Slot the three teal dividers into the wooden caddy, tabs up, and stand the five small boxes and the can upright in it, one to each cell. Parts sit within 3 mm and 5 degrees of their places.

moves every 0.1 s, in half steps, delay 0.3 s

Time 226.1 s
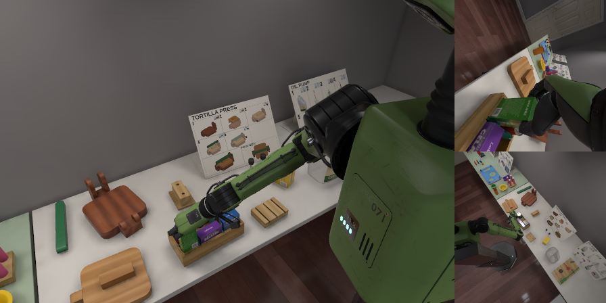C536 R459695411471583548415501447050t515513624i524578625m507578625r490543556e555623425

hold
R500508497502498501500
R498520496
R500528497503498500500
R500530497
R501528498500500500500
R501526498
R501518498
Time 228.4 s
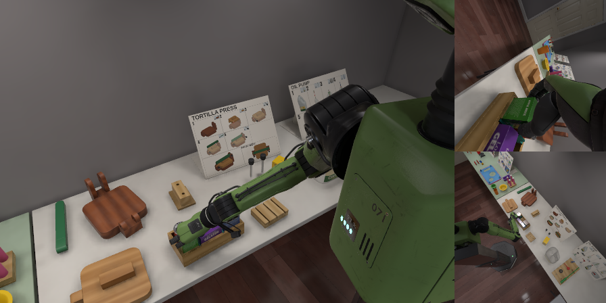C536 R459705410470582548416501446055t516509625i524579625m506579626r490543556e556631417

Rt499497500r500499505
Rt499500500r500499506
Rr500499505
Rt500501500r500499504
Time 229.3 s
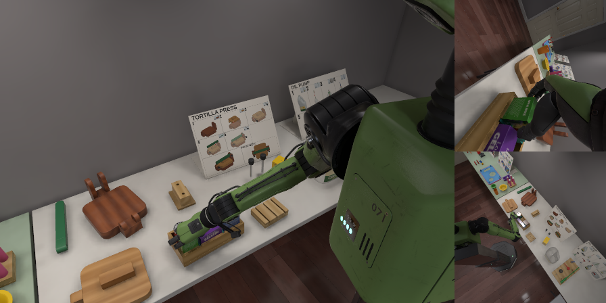C536 R459705410470582548416501446068t515505625i524587626m506588626r490541566e556631417

R495458503500502500500
R485448509499506502500
R456444526496518505500
R430446541494530508500
R423450546494534511500
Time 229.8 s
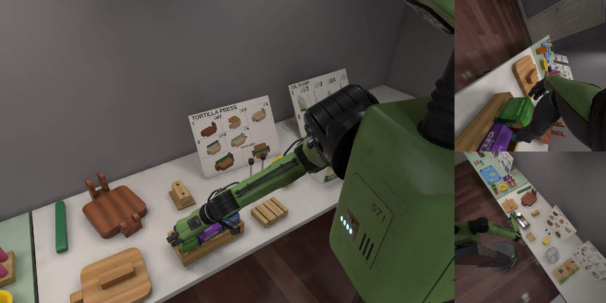C536 R458698411470582549415501447079t515500625i524594626m506594626r490541566e555626422

R433454543494530511500
R451462535496522507500
R468474523498514506500
R483486512499508504500
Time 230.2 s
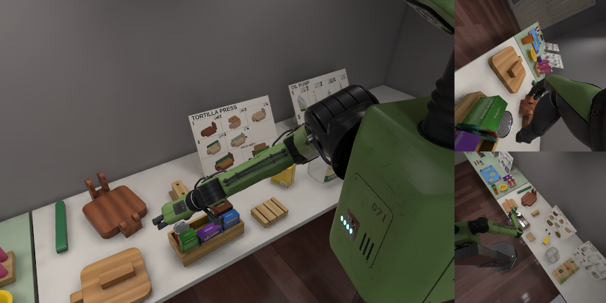C536 R446688419476583550407494465080t515499625i524594626m506594626r490541566e545624425

hold
hold
hold
B500500497
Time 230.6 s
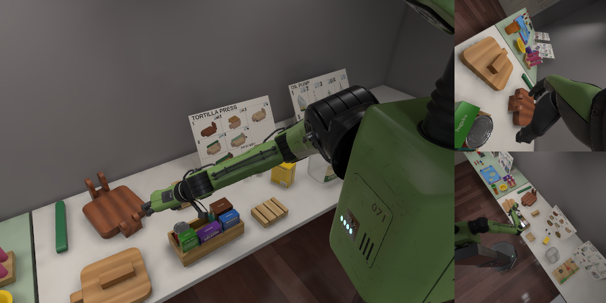C536 R440683423477583551404490474080t515499625i524594626m506594626r490541566e542623425

R501498498500500500500 B502500490
B504500479
R500500500 B506500468
R500502503 B508500457
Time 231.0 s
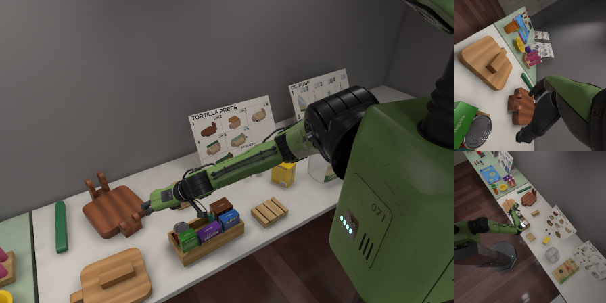C536 R441683424478583551404490475080t515499625i524594626m506594626r490541566e542623425

B510500447
B511499438
B512499431
R502500501 B514499426
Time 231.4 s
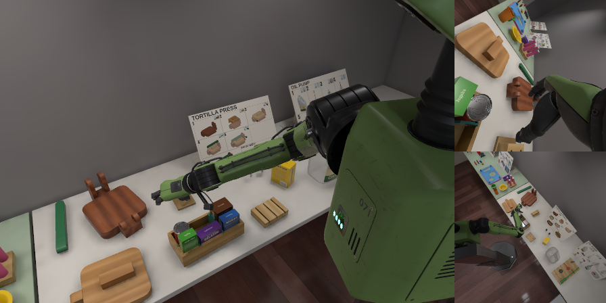C536 R450683438484583553401490486080t515499625i524594626m506594626r490541566e551623428

B515499422
B515499419
B515499417
B515499417
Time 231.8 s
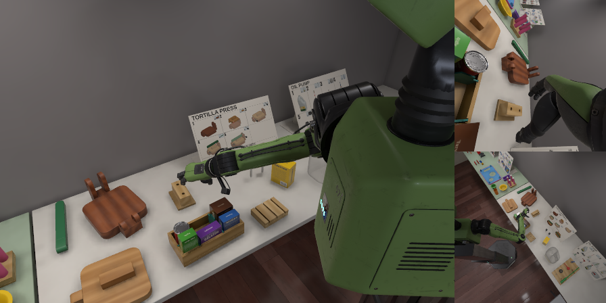C536 R472683461496583556401490507080t515499625i524594626m506594626r490541566e568623429

B515499419
R500498500 B514499423
B513499427
B512499434
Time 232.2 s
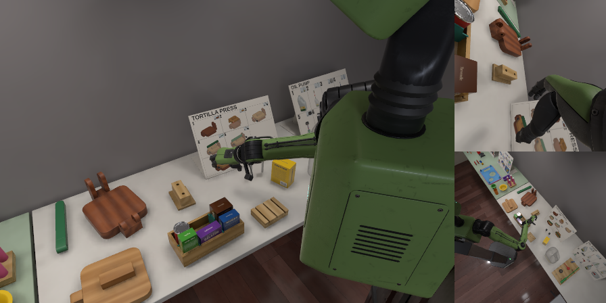C536 R501683480509583555405490530080t515499625i524594626m506594626r490541566e587623427

B511499442
R498500499 B509499451
B507499460
B505500471
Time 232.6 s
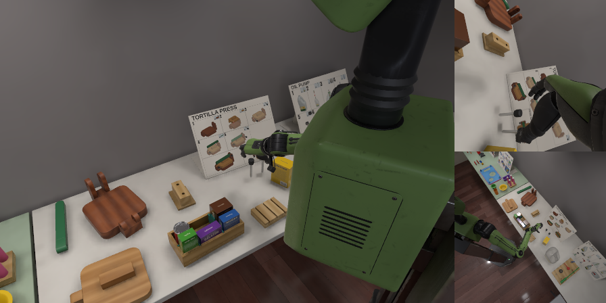C536 R528683491519583552413490548080t515499625i524594626m506594626r490541566e602623421

R498498499 B504500482
R497498500
R496500499
R497500500
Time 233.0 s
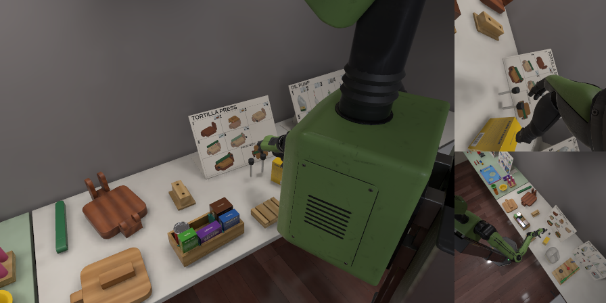C536 R541683493524583550418490556080t515499625i524594626m506594626r490541566e608623418

hold
hold
hold
hold
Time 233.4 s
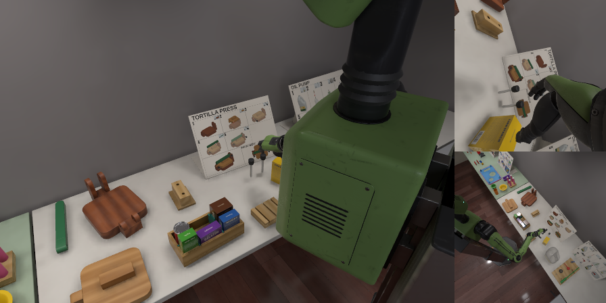C536 R540683494524583550418490556080t515499625i524594626m506594626r490541566e608623417

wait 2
R502502501497506503500
R505504504495512506500
R508508509493522512500
R513510513490532518500
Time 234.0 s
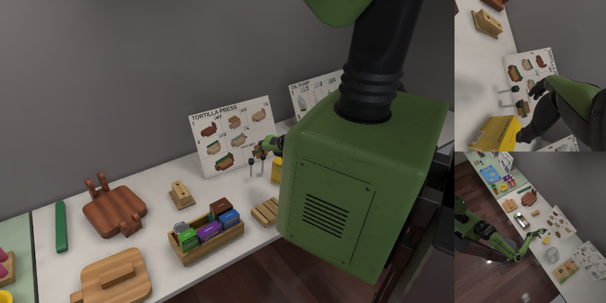C536 R540683494524583549419490557080t515499625i524594626m506594626r490541566e608624417

R514514517488542524500
R518514520487548528500
R519514521487552531500
R520514519489552530500
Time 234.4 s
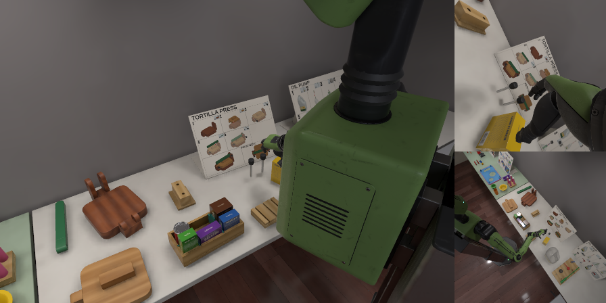C536 R543686496523589538435485574080t515499625i524594626m506594626r490541566e605625418

R519514518489554530500
R519512518491554529500
R519510518493554531500
R519510518496554530500
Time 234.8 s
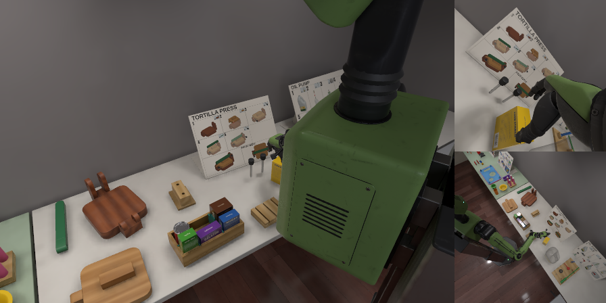C536 R546689499514596523471482594080t515499625i524594626m506594626r490541566e602627419

R519510518496554530500
R520510517497556529500
R520508517498556527500
R520508514500554526500
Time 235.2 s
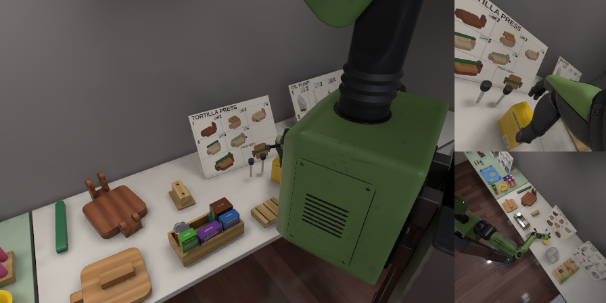C536 R550692502500599516513484598080t515499625i524594626m506594626r490541566e598628420

R517506511502548523500
R516506508502540520500
R512502507503528513500
R509502505501518508500
